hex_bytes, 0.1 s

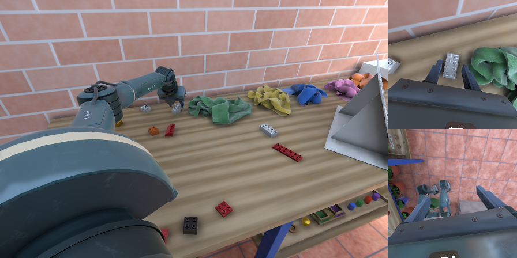R 420 167 -154, 0 100 0, 59 0 -81, 110. L -81 403 794, 12 82 56, 98 -1 -20, 47. Base. Head 54 34. Camera 445, 0 57 82, 100 0 0

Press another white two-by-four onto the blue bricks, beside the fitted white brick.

8008008008008008000007D97FC83E80B7FE80B922800800800800800
